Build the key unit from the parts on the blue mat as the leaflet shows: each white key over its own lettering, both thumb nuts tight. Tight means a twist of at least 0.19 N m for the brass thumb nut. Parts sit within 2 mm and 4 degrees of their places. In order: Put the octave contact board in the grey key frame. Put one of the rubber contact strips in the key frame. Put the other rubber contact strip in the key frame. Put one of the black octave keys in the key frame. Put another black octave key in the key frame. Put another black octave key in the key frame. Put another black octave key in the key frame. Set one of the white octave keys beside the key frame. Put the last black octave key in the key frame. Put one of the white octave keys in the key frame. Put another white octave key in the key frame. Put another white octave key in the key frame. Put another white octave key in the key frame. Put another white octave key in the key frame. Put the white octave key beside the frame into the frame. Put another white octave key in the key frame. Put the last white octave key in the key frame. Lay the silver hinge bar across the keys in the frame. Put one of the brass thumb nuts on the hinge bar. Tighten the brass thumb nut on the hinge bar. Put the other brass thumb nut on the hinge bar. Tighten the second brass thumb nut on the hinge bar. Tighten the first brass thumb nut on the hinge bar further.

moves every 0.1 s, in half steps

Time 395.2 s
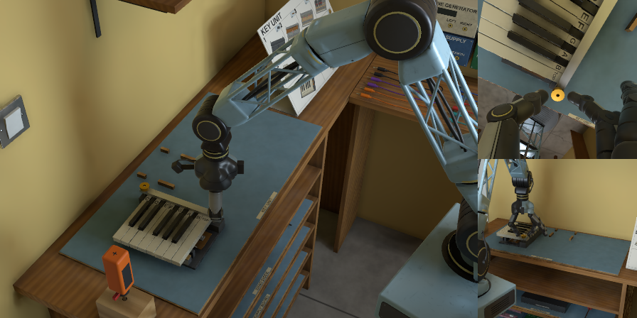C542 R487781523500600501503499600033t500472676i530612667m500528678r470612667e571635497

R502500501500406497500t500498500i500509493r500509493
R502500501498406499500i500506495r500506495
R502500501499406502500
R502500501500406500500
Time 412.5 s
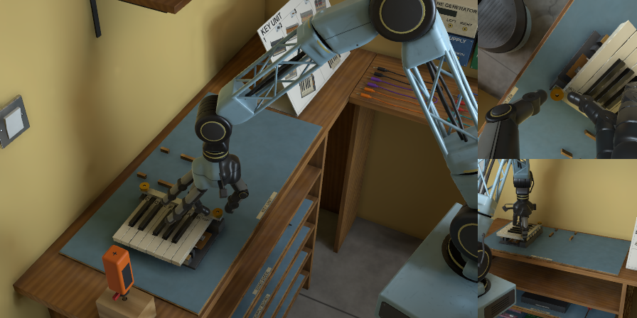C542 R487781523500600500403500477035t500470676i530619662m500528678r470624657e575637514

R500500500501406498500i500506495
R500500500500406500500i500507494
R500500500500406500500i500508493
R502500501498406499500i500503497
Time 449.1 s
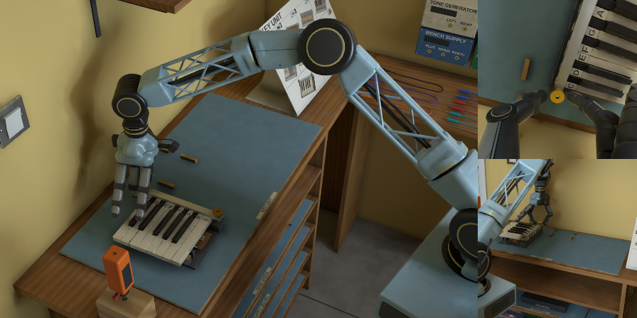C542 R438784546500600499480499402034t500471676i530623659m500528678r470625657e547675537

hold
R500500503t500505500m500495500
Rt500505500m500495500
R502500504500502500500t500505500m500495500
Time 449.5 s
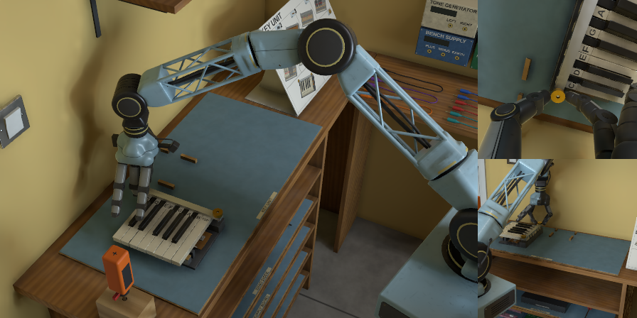C542 R438784547500600499480499402023t500477676i530622659m500523678r470625657e547675538

Rt500505500m500501500
Rt500504499i500502498m500493498r500499501
Rt500511495i500499501m500479491r500495504
R500500500500502500500t500518492i500495504m500466485r500493506
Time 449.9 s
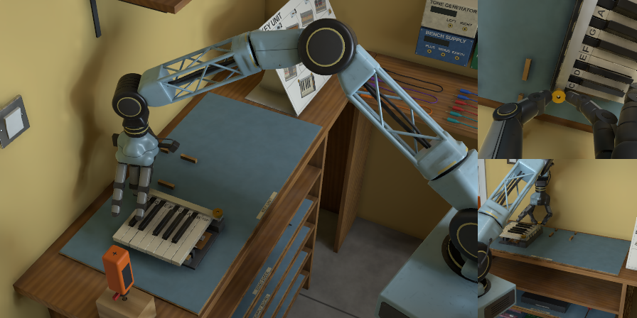C542 R438784547500600499479499402019t500479675i530621660m500522678r470622659e547675538

Rt500520491i500492506m500464483r500493506
R502498501500506500500t500520491i500491507r500492506
R503498503500510500500i500492506r500492506
R503498503500518500500i500492505r500492506
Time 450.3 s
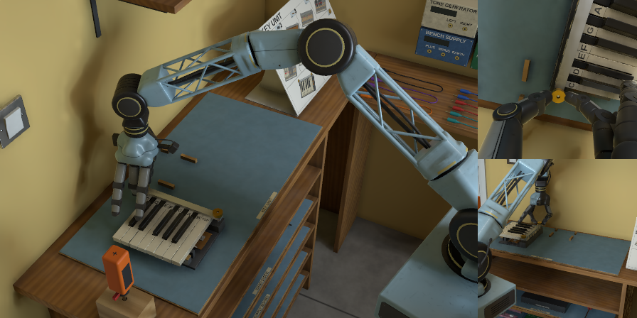C542 R438784547500600499476499403018t500480675i530612667m500522678r470614666e547675537

R503498503500526500500r500492505
R504498501501538498500i500495503r500492505
R504498501501546498500t500520491i500493504e498492490
R506498500500550500500i500493504m500467484r500494504
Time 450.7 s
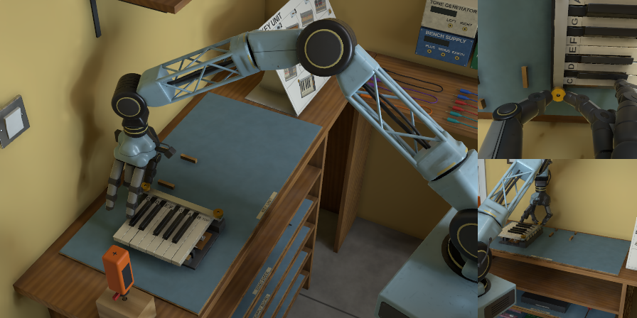C542 R438784547500600500454500411016t500480675i530605672m500520677r470605672e546674536

R507498498498552499500
R507498495498550499500
R505498494500544500500i500498501r500500499
R505498494500532500500
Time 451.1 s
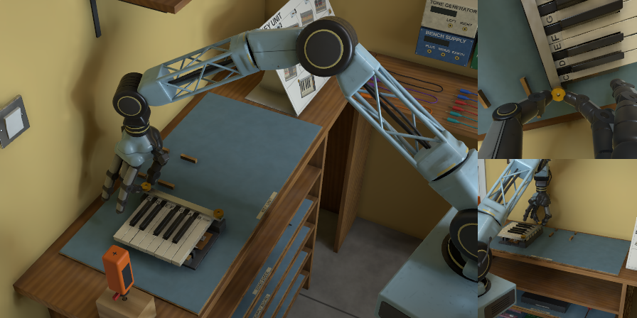C542 R439784548500600499428499431017t500480675i530599675m500520677r470601674e546672533

R502498494500520500500i500498501r500501499
Rr500496502
hold
hold
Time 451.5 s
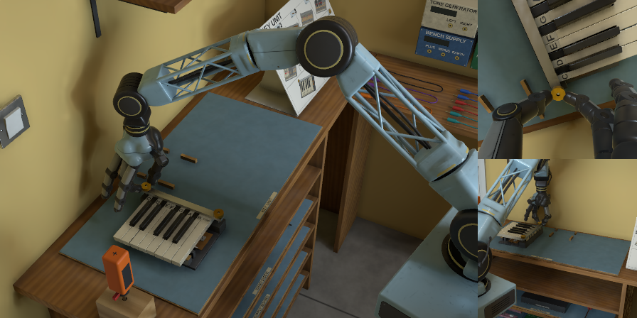C542 R439784548499600500422499437017t500480675i530598675m500520677r470598675e546672533

Rt500511496m500483494r500500499
Rt500501500m500499500r500503498
Rt500499500m500501500
hold
Rt500500499m500500499r500501500
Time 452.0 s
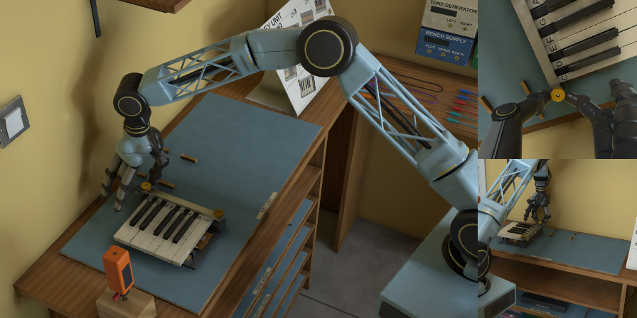C542 R439784547500600499422499437021t500477676i530598675m500522678r470600674e546671532

Rt500500499
Rt500496499i500502499m500505500r500502499
Rt500494500i500514492m500506501r500512493
Rt500493500i500516490r500516490
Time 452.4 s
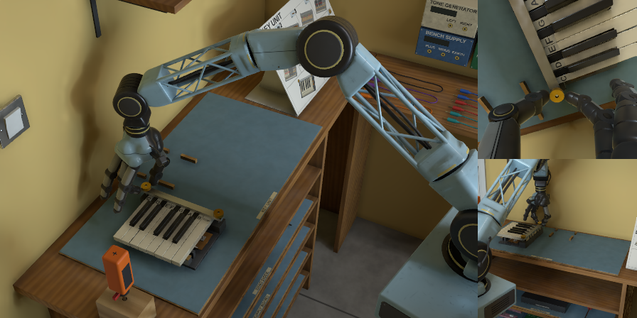C542 R439784547500600499422499437028t500474675i530601674m500525678r470604672e546671532

Rt500496500i500515490r500516489
Ri500513491r500512490
Ri500511491r500509493
Ri500508493r500506495
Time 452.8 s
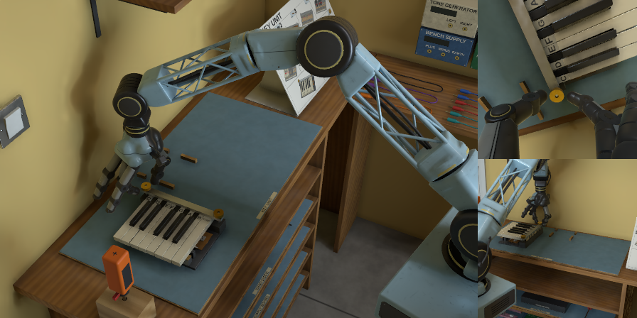C542 R439784547500600499422499437034t500470675i530619661m500527678r470621660e546671532

Ri500505496
hold
Ri500501499
hold
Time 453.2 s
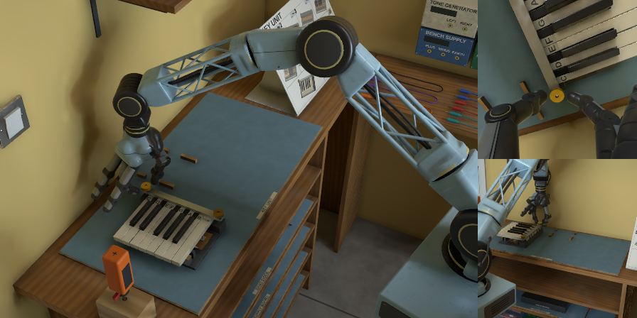C542 R439784547500600499422499437034t500470675i530625657m500527678r470624657e546671532

hold
R501498498501494498500
R503498497501484498500i500503497
R501498496500456500500i500503497
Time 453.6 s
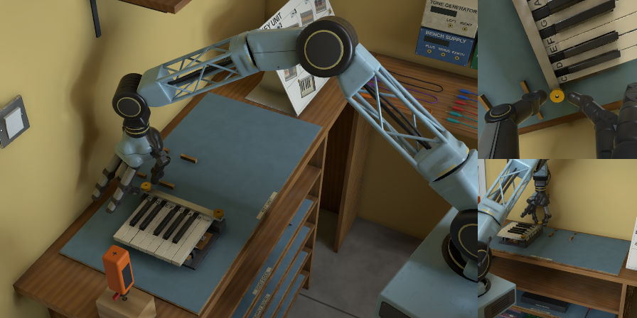C542 R439784547500600500425500434034t500470675i530620661m500527678r470624657e546671532

R498500499500428500500
R497500500500410500500i500503497
R494502500500414500500i500503497
R497500500500444500500i500503497
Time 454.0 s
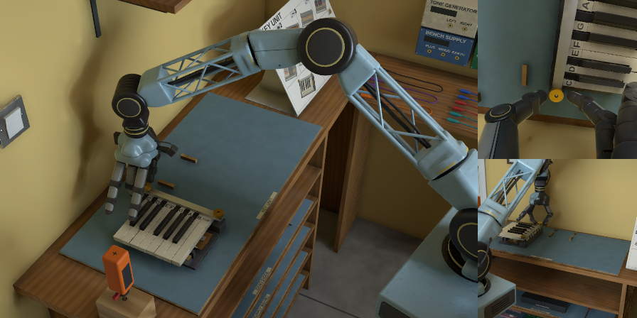C542 R439784546500600500471500404034t500470675i530618662m500527678r470624657e547674537

Ri500506494
hold
hold
R502500501500500500500
hold
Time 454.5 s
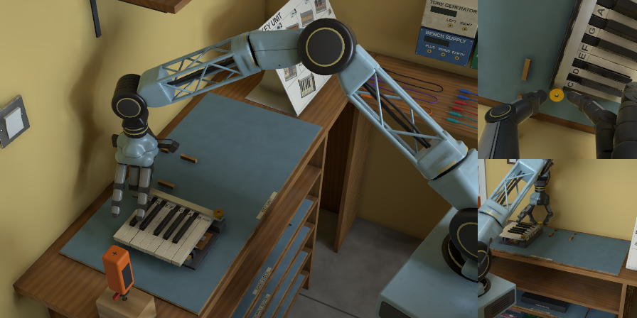C542 R439784546500600500480500402034t500470675i530619662m500527678r470624657e547675537

hold
R503498500t500502501m500496500
R504500501t500504501m500495500
R506500502499502502500m500495500
R505500504t500505500m500495500
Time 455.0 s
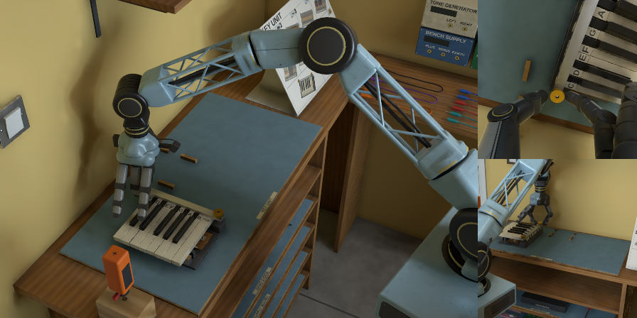C542 R439784547500600499480500402027t500472676i530619662m500523678r470624657e547674538

R502498504t500506500m500495500
Rt500506500m500499500
R500500503t500506500
R500500503t500506500
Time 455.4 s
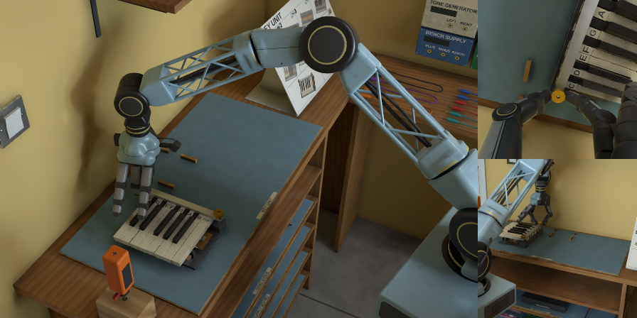C542 R439784547500600499480499402022t500478676i530619662m500523679r470624657e548674538

R499500502500502500500t500507497i500504496m500484495r500498502
Rt500514494i500501499m500471488r500493506
R500500500500506500500t500520490i500497502m500461481
R500500500500510500500t500521490i500495504m500463482r500492506
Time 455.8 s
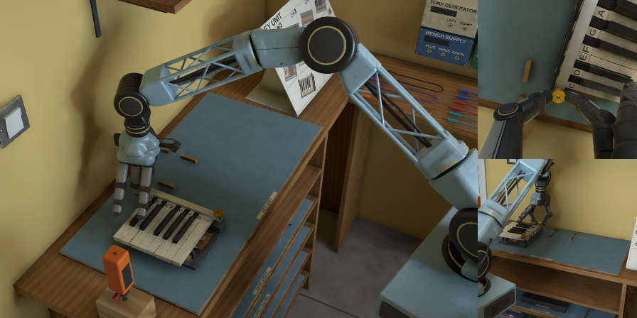C542 R439784547500600499478499402018t500480676i530616665m500521678r470619662e548674538

R499498502500518500500t500521490i500495504m500463482r500492506
R499498502500526500500i500497502r500492506
R500498500501536498500i500498501r500492505
R500498500501546498500i500498501r500492505
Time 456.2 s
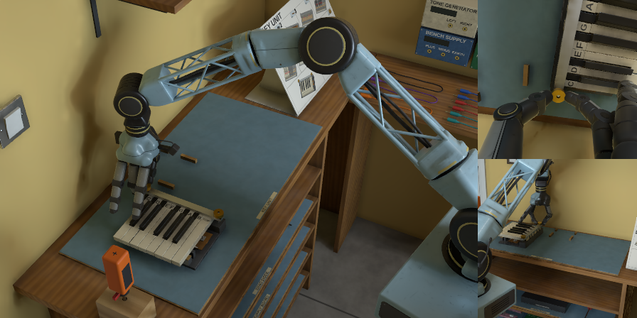C542 R439784547500600499462499407018t500480676i530609669m500521678r470610668e547674536

R500498500500550500500i500497502r500492505
R504498498500552500500i500495503r500492505e499492489
R505498497500548500500
R507498495501544498500
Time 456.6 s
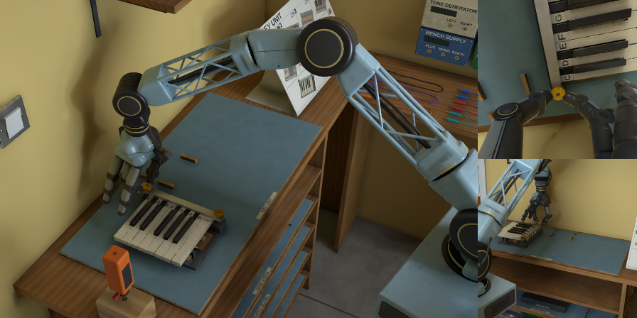C542 R439784548500600499433499425015t500481675i530605672m500519678r470601674e546673534

R505498494500532500500i500497501m500467483
R504498493500518500500
R504498493498508499500t500521490i500497501m500467484
R504498493i500495502
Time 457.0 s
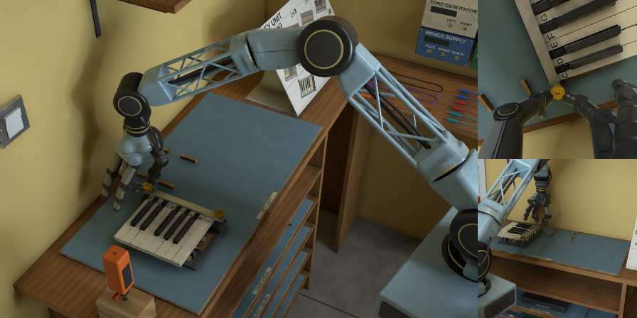C542 R439784548500600500423499436014t500481675i530601673m500518677r470600675e546672533

hold
Rt500521491i500495502m500472486
Rm500479489
Rt500513494i500501500m500483491r500502499
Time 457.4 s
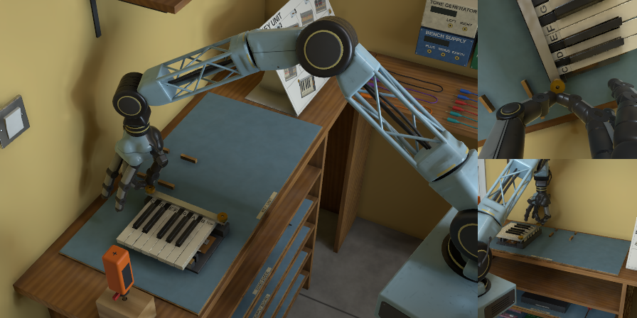C542 R439784548500600499423500437000t500488673i530596676m500505673r470600675e546672533

Rt500501499i500513493m500498498r500512493
R502500491500500500500t500487502i500525485m500515503r500515491
Rt500483503i500523485m500522505r500520485
Rt500484503i500515488m500521505
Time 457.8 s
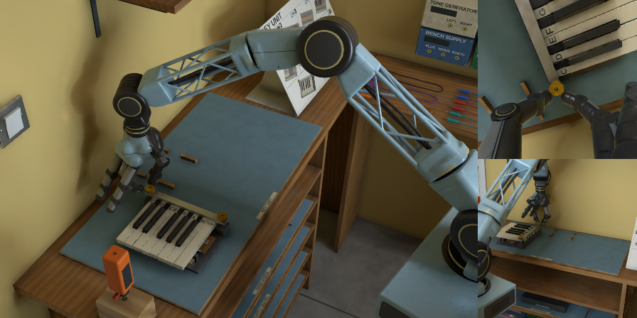C542 R439784547500600500423500437021t500477675i530620661m500521677r470616665e546671532

Rt500489502i500507494m500512503r500509492
Rt500495501i500505496m500504501r500507494
Rt500499500r500507494
hold
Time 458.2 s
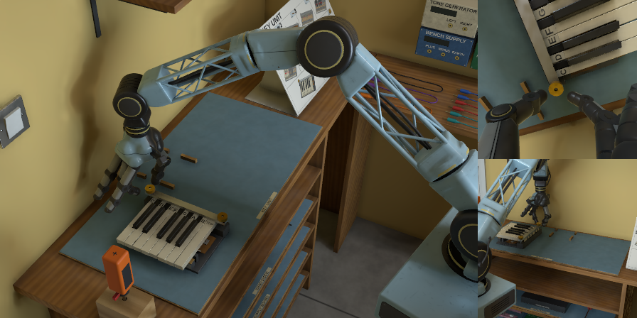C542 R439784547500600500423500437035t500470676i530623659m500528679r470621660e546671532

hold
Rr500503497
hold
Rr500503497
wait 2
R501498498500492500500
